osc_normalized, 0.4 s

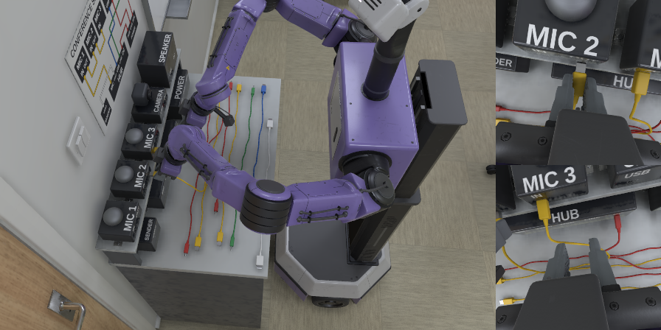R 554 -10 194, 48 2 -88, -3 -100 -4, 28. L 611 119 156, 49 -2 -87, -3 -100 1, 16. Base. Camera 308 730 1271, 4 -50 -86, -100 -6 -1

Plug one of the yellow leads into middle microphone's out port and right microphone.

[0.000, 0.000, 0.000, 0.000, 0.000, 0.000, 0.41, 0.093, -0.001, -0.016, 0.000, 0.000, 0.000, 1.00, -0.002, 0.000, 0.000]
